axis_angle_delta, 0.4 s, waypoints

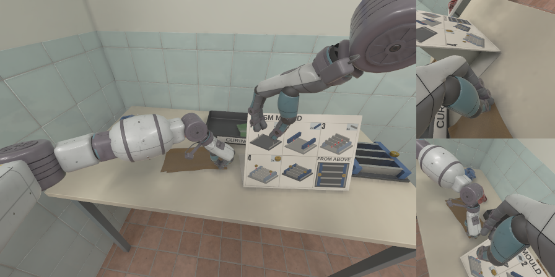R 554 -106 342, 0 0 -100, 78 63 0, 24, tips 21 35 154, 30 80 155, 6 80 155. L 703 0 22, 25 4 -97, 3 100 5, 0, tips 19 -52 153, 31 -59 154, 7 -61 155. Base. Head 6 40. Camera 211 8 588, 76 7 -64, 10 -100 0

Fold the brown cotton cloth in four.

right position: 0.0 0.0 0.0; gripper: 2.5; thumb: 0.0 0.0 0.0; middle: 0.0 0.0 0.0
left position: 0.1 0.1 1.5; rotation: -0.30 -0.95 0.03 0.1; thumb: 0.6 -2.7 -1.1; index: -0.2 1.6 -0.7; middle: 0.0 0.9 -0.5
base: 0.0 0.0 0.0
